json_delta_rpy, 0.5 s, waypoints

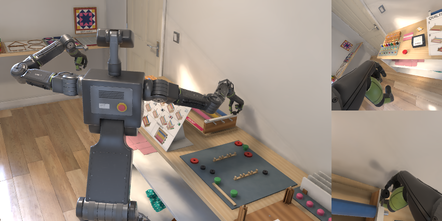R 474 -700 927, -1 0 -100, 28 -96 0, 18, tips 15 24 125, 16 68 125, 7 45 69, -10 42 62, -21 40 56. L 400 267 1168, 0 -1 -100, -96 27 0, 16, tips 17 -26 107, 17 -69 108, 6 -44 74, -10 -40 66, -22 -39 60. Base. Camera -1476 -281 1857, 90 1 -44, 4 -100 6

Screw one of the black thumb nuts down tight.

{"right": {"position": {"x": -0.2, "y": -0.6, "z": 0.9}, "rotation": {"roll": 0.0, "pitch": -0.2, "yaw": 0.1}, "grip": 0.00, "thumb": {"thumb_x": -13.3, "thumb_y": 13.3, "thumb_z": -0.2}, "index": {"index_x": 12.6, "index_y": -13.0, "index_z": -1.3}, "middle": {"middle_x": 0.0, "middle_y": -0.1, "middle_z": -0.8}, "ring": {"ring_x": -0.1, "ring_y": -0.1, "ring_z": -0.9}, "little": {"little_x": -0.3, "little_y": 0.0, "little_z": -0.3}}, "left": {"position": {"x": 0.1, "y": 0.5, "z": -0.2}, "thumb": {"thumb_x": -0.1, "thumb_y": 0.0, "thumb_z": 0.0}, "index": {"index_x": 0.1, "index_y": 0.3, "index_z": 0.2}, "middle": {"middle_x": 0.0, "middle_y": 0.0, "middle_z": 0.1}, "ring": {"ring_x": -0.1, "ring_y": 0.6, "ring_z": -0.2}, "little": {"little_x": 1.0, "little_y": 0.1, "little_z": -0.5}}, "base": {"forward": 0.0, "left": -0.1, "turn_left": 0.0}}
